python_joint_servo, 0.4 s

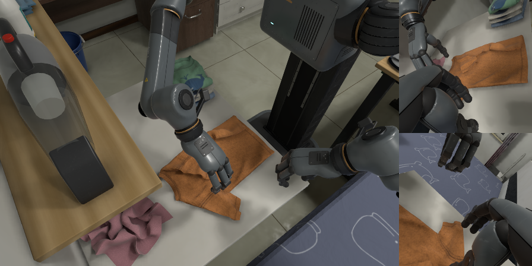R joints 97 20 -106 58 -27 48 110, 548 172 852, -1 0 -100, -14 99 0, 63, tips 17 8 124, 27 87 125, 6 88 125, -16 87 121. L joints 95 126 -120 125 -54 40 121, 387 310 867, -2 -1 -100, -65 76 0, 28, tips 17 -25 123, 26 -69 125, 6 -69 124, -15 -69 121. Torso joints 545. Base. Camera 768 425 1496, -33 -47 -82, -81 58 0
right.servo_j([1.691, 0.357, -1.848, 1.012, -0.467, 0.835, 1.924])
right.gripper.move(0.063)
right.move_thumb(0.017, 0.008, 0.124)
right.move_index(0.027, 0.087, 0.125)
right.move_middle(0.006, 0.088, 0.125)
right.move_ring(-0.016, 0.087, 0.121)
left.servo_j([1.653, 2.199, -2.101, 2.178, -0.939, 0.704, 2.112])
left.gripper.move(0.028)
left.move_thumb(0.017, -0.025, 0.123)
left.move_index(0.026, -0.069, 0.125)
left.move_middle(0.006, -0.069, 0.124)
left.move_ring(-0.015, -0.069, 0.121)
torso.move(0.545)
base.move(0.000, 0.000, 0.000)

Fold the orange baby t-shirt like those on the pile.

right.servo_j([1.683, 0.301, -1.848, 0.959, -0.459, 0.844, 1.913])
right.gripper.move(0.054)
right.move_thumb(0.017, 0.015, 0.124)
right.move_index(0.027, 0.083, 0.125)
right.move_middle(0.006, 0.084, 0.125)
right.move_ring(-0.015, 0.080, 0.121)
left.servo_j([1.653, 2.199, -2.102, 2.177, -0.937, 0.703, 2.110])
left.move_thumb(0.017, -0.024, 0.123)
left.move_index(0.025, -0.069, 0.125)
